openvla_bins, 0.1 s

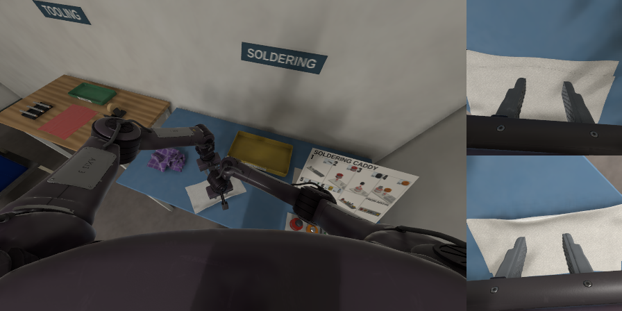R -62 192 771, -3 47 88, -92 33 -21, 46. L -115 87 837, 3 59 81, 91 -35 22, 46. Base. Head 0 57. Camera 845, 0 -54 -84

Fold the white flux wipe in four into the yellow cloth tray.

128 133 136 128 127 125 106 128 134 135 128 128 128 107 128 128 128 128 128
